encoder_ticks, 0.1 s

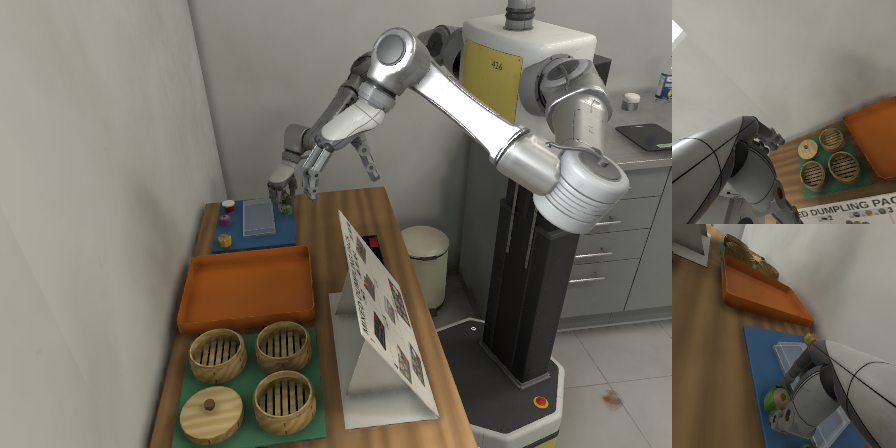R joints 16 69 -46 101 60 -28 4, 559 -434 890, 1 1 -100, 86 50 2, 20, tips 14 24 134, 16 75 136, 7 47 80, -11 44 71. L joints 63 64 -34 124 64 -98 63, 624 255 1330, 0 0 -100, -100 0 0, 104, tips 9 10 133, 25 -112 135, 7 -113 135, -11 -113 131. Torso joints 890. Base. Camera 921 1012 1769, -29 -79 -55, -92 38 -6
2227,2837,1522,3200,2729,1727,2097,20,14,24,134,16,75,136,7,47,80,-11,44,71,2761,2780,1656,3462,2781,935,2765,104,9,10,133,25,-112,135,7,-113,135,-11,-113,131,890,0,0,2048

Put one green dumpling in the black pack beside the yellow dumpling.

2227,2837,1522,3199,2729,1727,2097,4,14,32,132,17,66,133,7,47,77,-11,44,68,2761,2780,1656,3462,2781,935,2765,104,9,10,133,25,-112,135,7,-113,135,-11,-113,131,890,0,0,2048
